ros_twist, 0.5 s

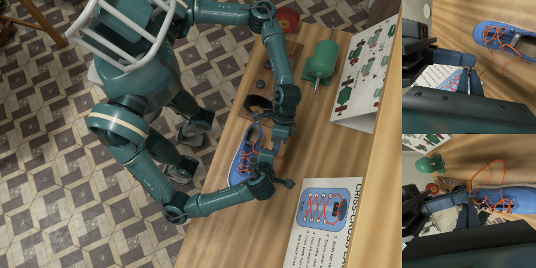R 488 -110 213, -6 67 -74, 7 -73 -68, 2. L 517 -97 215, 7 -61 -79, -6 79 -61, 6. Base. Camera 471 -415 1252, -19 28 -94, 94 32 -10

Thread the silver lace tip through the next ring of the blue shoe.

right_twist: {linear: {x: 0.000, y: -0.001, z: 0.000}, angular: {x: 0.00, y: 0.00, z: 0.00}}
right_gripper: {position: 0.009}
left_twist: {linear: {x: 0.000, y: 0.000, z: 0.000}, angular: {x: 0.01, y: 0.00, z: 0.00}}
left_gripper: {position: 0.000}
cmd_vel: {linear: {x: 0.000, y: 0.000}, angular: {z: 0.000}}
